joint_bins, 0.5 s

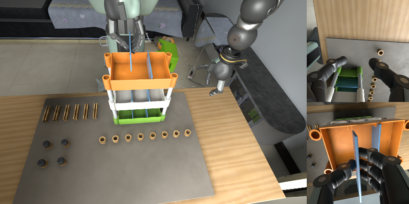R joints 128 19 -95 128 -65 26 116, 357 17 1159, 7 14 -99, -1 99 14, 0, tips 0 -10 144, 23 7 146, 0 6 147, -23 6 146. L joints 123 66 -131 128 -74 4 -33, 401 338 986, 0 0 -100, 100 -1 0, 38, tips 0 29 145, 23 -103 129, 0 -27 147, -23 -102 129. Torso joints 789. Base. Camera 778 10 1458, -55 14 -82, 12 99 9

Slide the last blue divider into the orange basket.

125 127 126 129 129 124 128 0 128 128 128 128 128 128 128 128 128 128 128 128 128 128 128 128 128 128 127 77 128 128 128 128 128 128 128 128 128 128 128 128 128 128 128 128
